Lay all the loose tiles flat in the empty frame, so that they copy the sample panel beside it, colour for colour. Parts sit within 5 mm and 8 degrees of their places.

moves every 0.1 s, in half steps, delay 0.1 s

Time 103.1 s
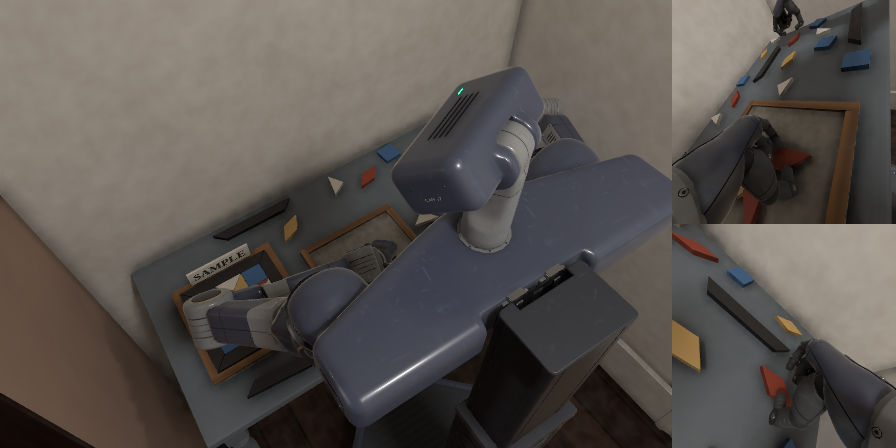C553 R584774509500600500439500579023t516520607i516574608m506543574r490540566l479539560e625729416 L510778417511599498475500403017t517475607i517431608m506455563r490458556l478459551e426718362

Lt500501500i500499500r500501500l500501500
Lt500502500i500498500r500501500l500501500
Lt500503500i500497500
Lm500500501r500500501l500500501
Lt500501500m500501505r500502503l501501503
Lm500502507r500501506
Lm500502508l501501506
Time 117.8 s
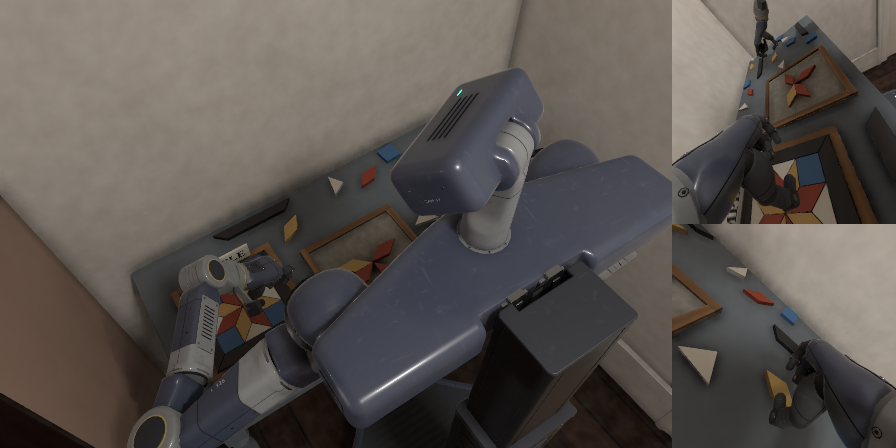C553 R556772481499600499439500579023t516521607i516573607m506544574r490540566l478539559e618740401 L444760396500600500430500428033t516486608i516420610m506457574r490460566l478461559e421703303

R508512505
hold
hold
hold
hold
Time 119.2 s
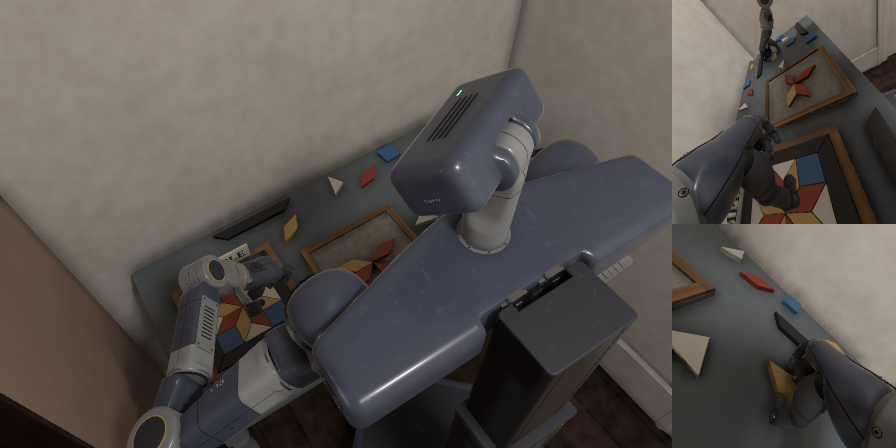C553 R557781483500600500440500580023t516521607i516573607m506544574r490540566l478539559e616742399 L444760396500600500430500428033t516486608i516420610m506457574r490460566l478461559e421703303

Rt500503499r500500499
Rt501502500i500498501r500500501
Rt501503500i501496500r500500501
Rt501503500i501495500
Rt500499500i500499500
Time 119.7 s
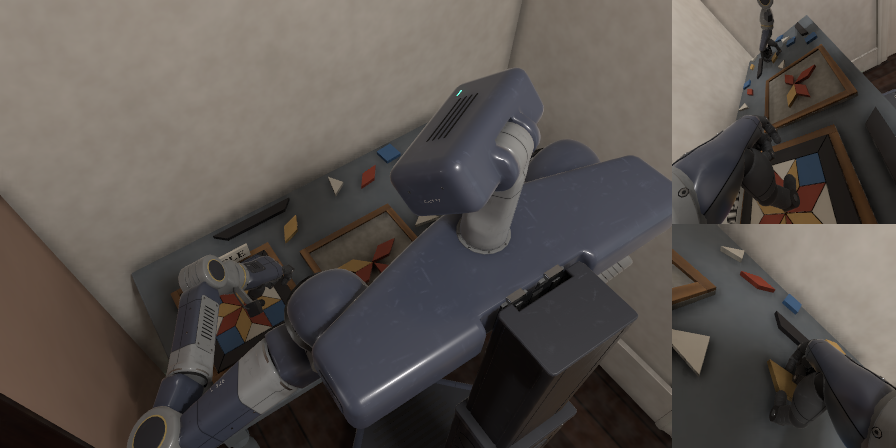C553 R557781482500600500440500580018t517524606i517570608m506544574r490540566l478539560e616742398 L444760396500600500430500428033t516486608i516420610m506457574r490460566l478461559e421703303

Rt500502499i500498499m500500499r500500499l501501499
Rt500503499i500497499m500500497r500500497l501501498
R502496499t500504499i500496499l501500497
R502490499i501496499m500500497r500500497l500500497
R500484500t501505498i501495498m500500497r500500497
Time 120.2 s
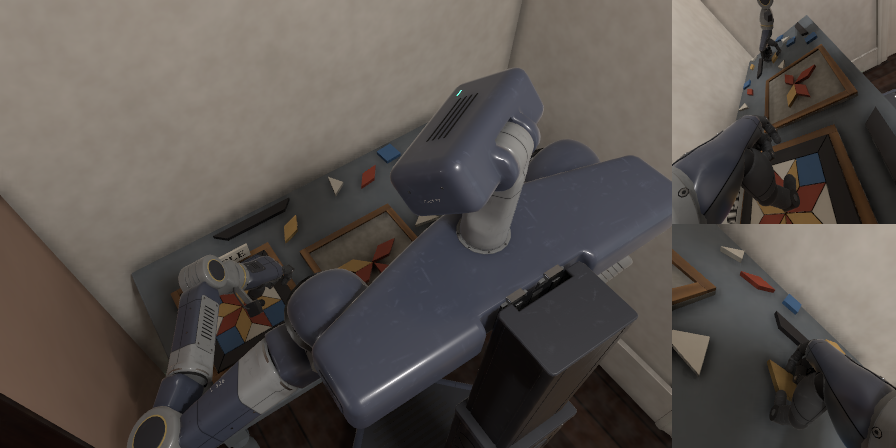C553 R557781482500600500440500580017t517524606i517569608m506544572r490540564l479539558e616742399 L444760396500600500430500428033t516486608i516420610m506457574r490460566l478461559e421703303

R499480498t501506499i501494498m500500497r500500497l500501498
R501486497t501506498m500500497r500500497l500501498
Rt500507498i501493497m500500497l501501498
Rt500508497i501492497m500500497r500501497l500501498
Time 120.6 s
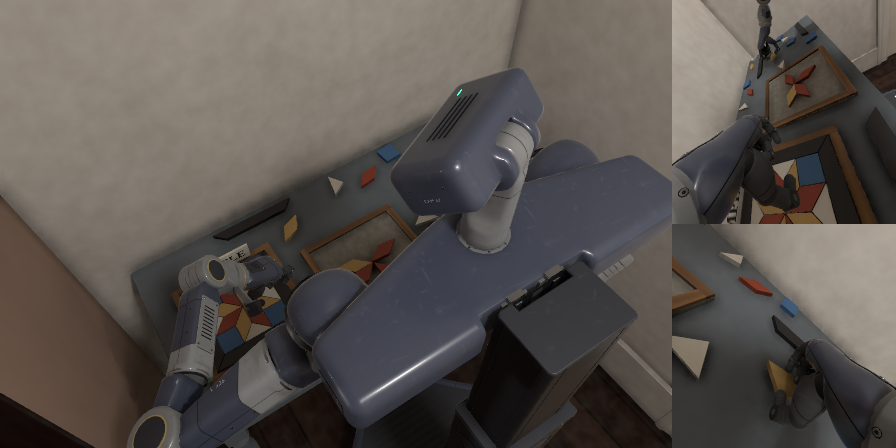C553 R557778482500600500440500580017t517524607i517569608m506544568r490540561l479540555e617741400 L444760396500600500430500428033t516486608i516420610m506457574r490460566l478461559e421703303

hold
R501496497t500509497i501491497m500501497r500501498l500501498
R498482494500502500500
R491470486r500501498l500501498
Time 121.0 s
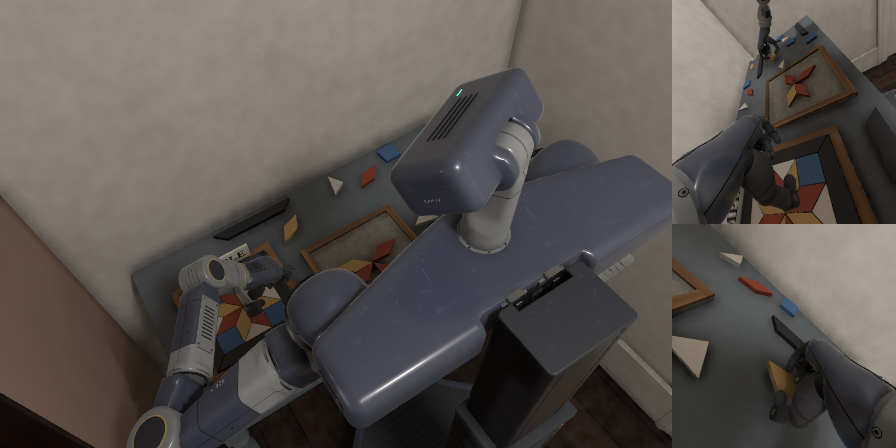C553 R557777482500600500440500580017t517524607i517569608m506544565r490541558l478541553e617741400 L444760396500600500430500428033t516486608i516420610m506457574r490460566l478461559e421703303

R471466462500502500500
R451470437500504500500e484512480
R438480420500504500500m500500499r499501499e498502484
R430490411500504500500e524484506
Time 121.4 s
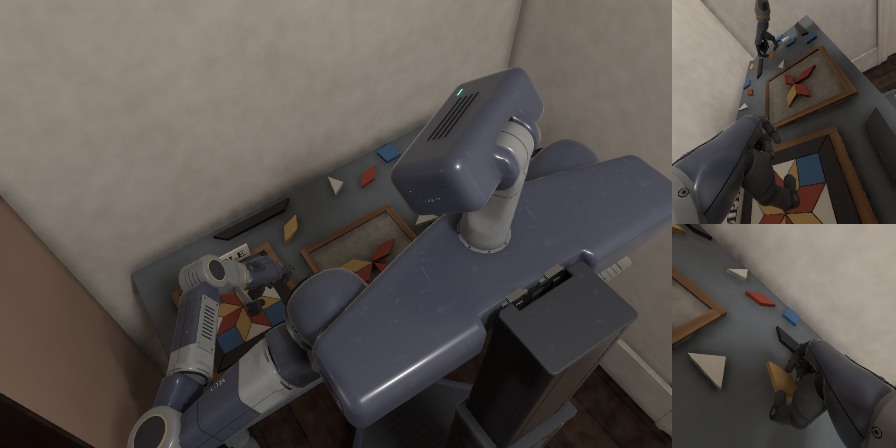C553 R551771475500600500442500581017t517524607i517569608m506545563r490542556l478542551e615742397 L444760396500600500430500428033t516486608i516420610m506457574r490460566l478461559e421703303

R429498407500506500500e532474533 L502500499
R429500407498506501500e520474554
R427500406498506501500e497484567
R429500407498506501500e464510552
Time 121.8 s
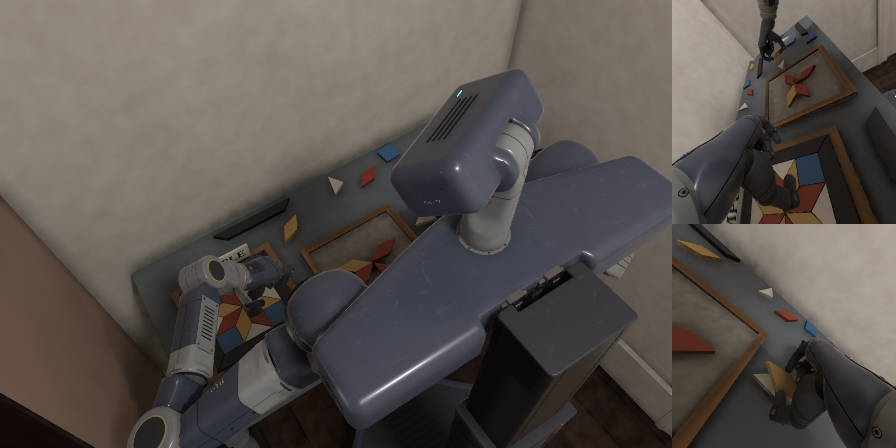C553 R535770455500600500445500584017t517524607i517569608m506545562r490542556l478542551e620738403 L444760396500600500430500428033t516486608i516420610m506457574r490460566l478461559e421703303

R430500409498506501500
R434502414498506501500
R445506427500504500500
R457512441500502500500
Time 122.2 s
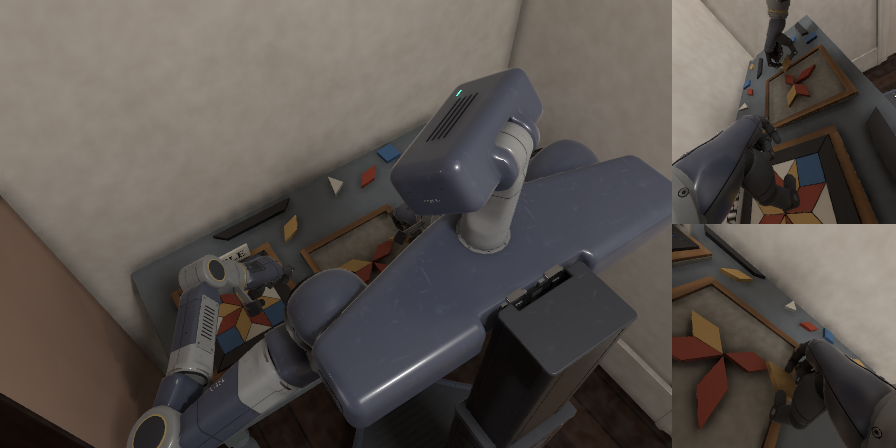C553 R520770436499600500449500586017t517524607i517569608m506545562r490542556l478542551e609744409 L444760396500600500430500428033t516486608i516420610m506457574r490460566l478461559e421703303

R473518461e470510505
R486520480e488500515
R497512493e496498512
Re499500503
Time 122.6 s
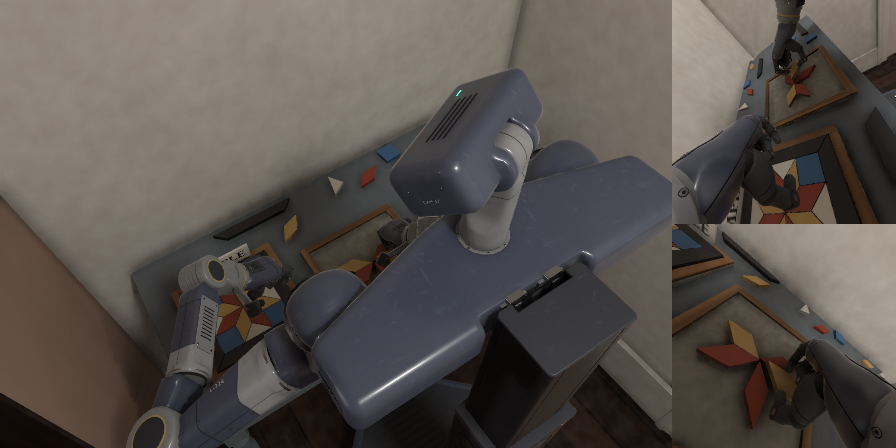C553 R513774427500600500450500587017t517524607i517569608m506545562r490542556l478542551e601747410 L444760396500600500430500428033t516486608i516420610m506457574r490460566l478461559e421703303

R502498499500502500500
hold
hold
hold
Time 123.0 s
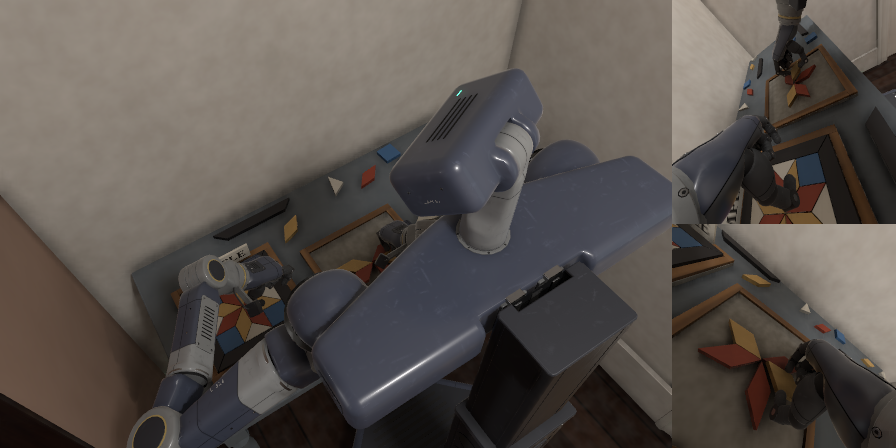C553 R512774426500600500451500587017t517524607i517569608m506545562r490542556l478542551e601747410 L444760396500600500430500428033t516486608i516420610m506457574r490460566l478461559e421704303

R504504499499500503500
R503508497
R504510499499502503500
R502510499
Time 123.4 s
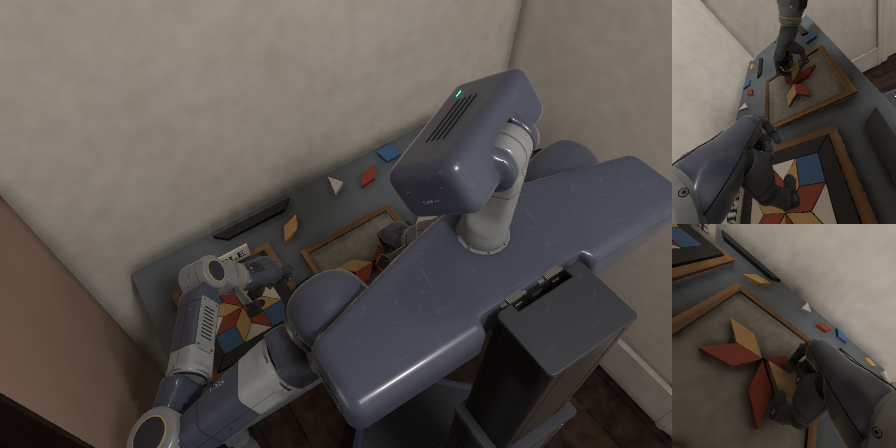C553 R513775426499600499451500587017t517524607i517569608m506545562r490542556l478542551e602747410 L444760396500600500430500428033t516486608i516420610m506457574r490460566l478461559e421704303

R497508499
R496504500
hold
R497500499t500507498i501493498
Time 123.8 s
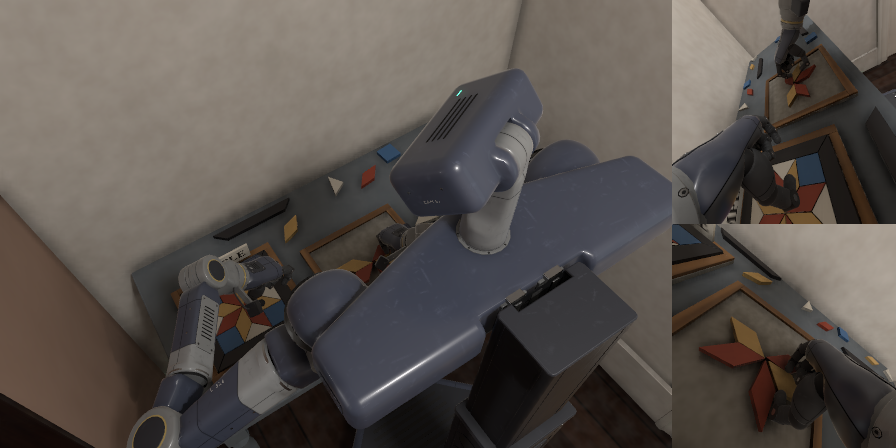C553 R512777426498600499452500587017t517524607i517569608m506545562r490542556l478542551e602747410 L444760396500600500430500428033t516486608i516420610m506457574r490460566l478461559e421704303

Rt500502499i500498499
Rt500499500i500501500
Rt500498500i500502500
Rt500496500i500503500
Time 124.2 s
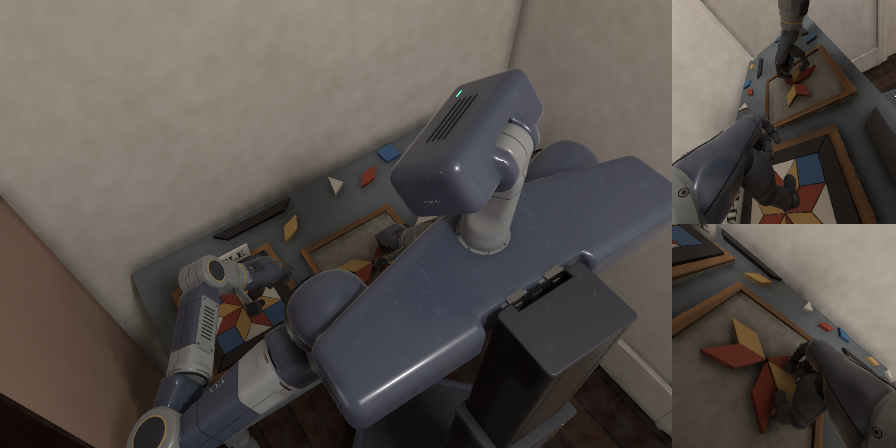C553 R511777426498600499451500587018t517524607i517569608m506545562r490542556l478542551e601747410 L444760396500600500430500428033t516486608i516420610m506457574r490460566l478461559e421704303

Rt500498500
Ri500503500
hold
Ri499502501
hold
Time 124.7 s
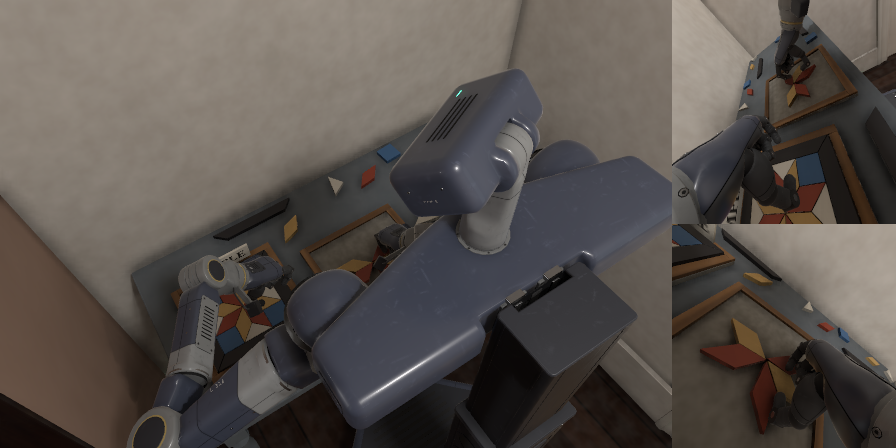C553 R511777426498600499451500587022t517521607i517572608m506545562r490542556l478542551e601747410 L444760396500600500430500428033t516486608i516420610m506457574r490460566l478461559e421704303

hold
R506484504
R510470515
R521466545500502500500i500500499m500499504r500498502l500499501
R533472577502504499500t499499500i500501499m500498507r500498506l501498505
